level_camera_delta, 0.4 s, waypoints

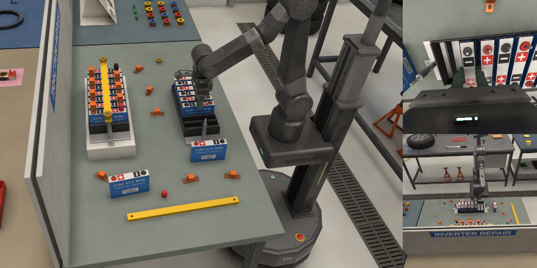R 68 983 1217, 0 100 3, -22 -3 98, 26. Base. Camera 1067, 6 68 73, 100 -8 0

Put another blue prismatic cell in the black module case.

R500503500500500500515 B500500500
